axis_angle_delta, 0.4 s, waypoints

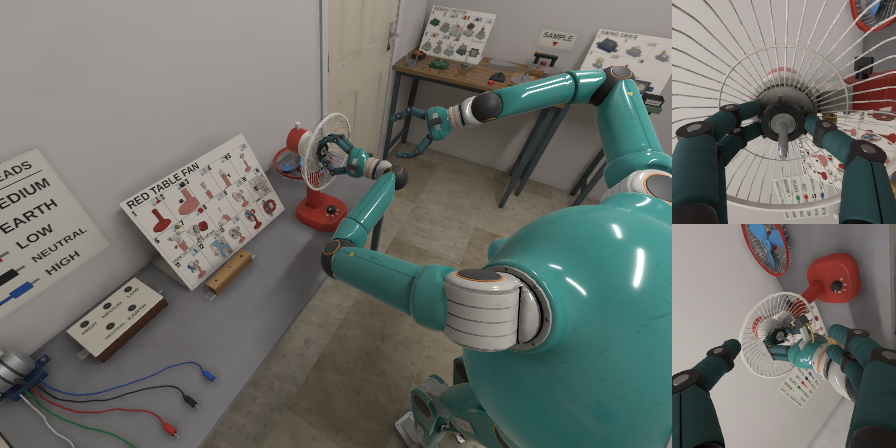R 581 -23 326, 62 59 -51, -70 13 -70, 89, tips 0 -54 146, 12 53 147, -12 52 147. L 690 165 271, 88 48 0, -11 21 -97, 41, tips 0 28 145, 12 -32 147, -12 -28 146. Base. Camera -34 554 796, 60 -36 -71, -50 -87 2

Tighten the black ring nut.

right position: 0.0 0.0 0.0; gripper: 8.9; thumb: 0.0 0.0 0.0; index: 0.0 0.0 0.0; middle: 0.0 0.0 0.0
left position: 0.0 -0.1 -0.1; rotation: 0.98 0.19 -0.05 0.5; gripper: 6.2; thumb: 0.0 1.2 0.0; index: 0.0 -0.8 0.0; middle: 0.0 -1.3 0.0
base: 0.0 0.0 0.0
